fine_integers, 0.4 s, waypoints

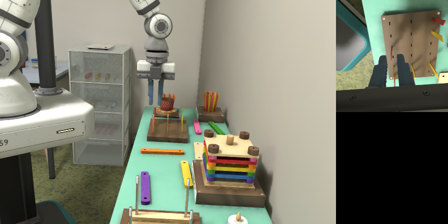R 213 381 781, 0 0 -100, 63 77 0, 15. Camera 932 -148 1040, -74 60 -31, 61 79 5
21340,38105,78066,10581,29578,69,1545

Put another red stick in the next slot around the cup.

22074,37603,75684,10525,29569,-3,1545
